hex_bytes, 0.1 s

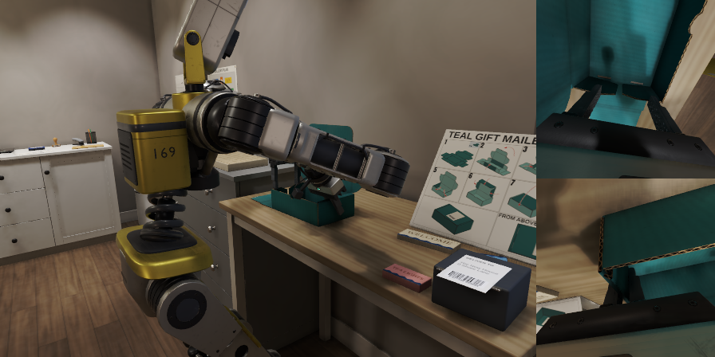R 197 350 1046, 43 86 29, -56 0 83, 11. L 53 306 1224, 0 100 -1, -84 -1 -54, 82. Base. Camera 386, -1 23 97, 100 4 0

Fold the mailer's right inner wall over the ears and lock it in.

8217FB838800800800EA380080080080080080040D800800800
